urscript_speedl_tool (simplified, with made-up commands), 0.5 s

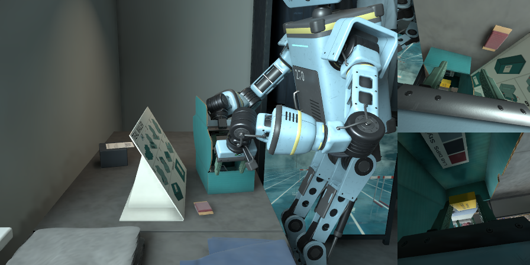R 97 423 1329, 10 73 -68, 99 0 14, 48. L 97 406 1077, -11 83 55, -98 0 -21, 68. Base. Camera 540, 0 26 97, 100 -1 0

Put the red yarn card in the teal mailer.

right: speedl(in_tool([0.000, 0.000, 0.001, -0.01, 0.00, 0.01]), a=5)
right: rq_move(163)
left: speedl(in_tool([0.081, 0.147, 0.125, -0.01, 0.04, -0.01]), a=5)
left: rq_move(98)
set_base([0.000, 0.000, 0.000])
